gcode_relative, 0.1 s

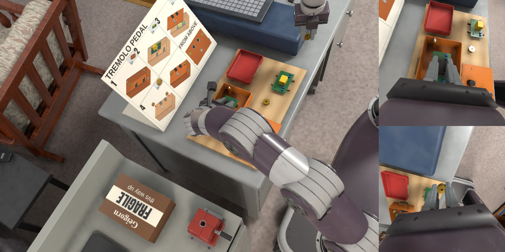R 370 -394 904, 0 0 -100, -90 -44 0, 20. L 521 -93 833, 0 -72 -70, -100 1 -1, 21. Base. Camera 186 362 1827, 37 -29 -88, -86 -48 -19

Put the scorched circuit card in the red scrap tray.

T1 G91 G1 X0.0 Y0.0 Z0.0 A0.0 B0.0 C0.0 S0.0
T2 G91 G1 X0.8 Y-3.1 Z10.6 A0.0 B0.0 C0.0 S0.0
